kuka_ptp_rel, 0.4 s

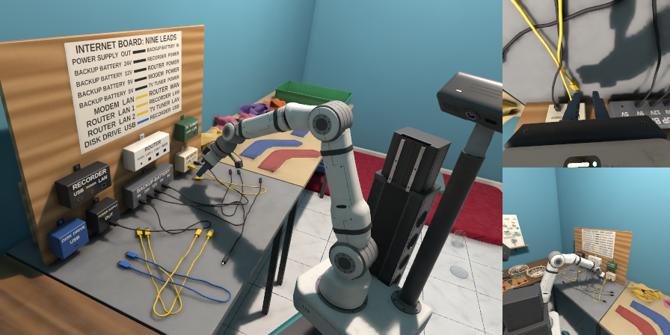R joints 80 19 101 22 31 -36, 203 -600 823, 27 -47 -84, 87 50 0, 24. Torso joints 225. Base. Camera 833 341 1457, -61 -64 -47, -76 64 10

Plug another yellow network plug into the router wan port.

PTP_REL {A1 2.69, A2 5.13, A3 -5.11, A4 3.36, A5 7.98, A6 -14.13}
